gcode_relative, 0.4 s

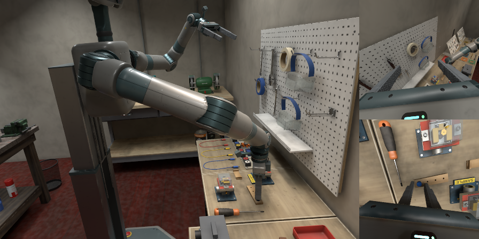R 649 -175 43, 0 0 -100, 31 95 0, 34. L 624 314 693, 63 -63 -46, -71 -71 0, 128. Base. Camera 364 -1041 700, -3 95 -32, 100 0 -9

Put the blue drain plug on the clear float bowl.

T1 G91 G1 X-0.6 Y-0.4 Z-12.6 A-0.1 B0.2 C0.5 S34.3
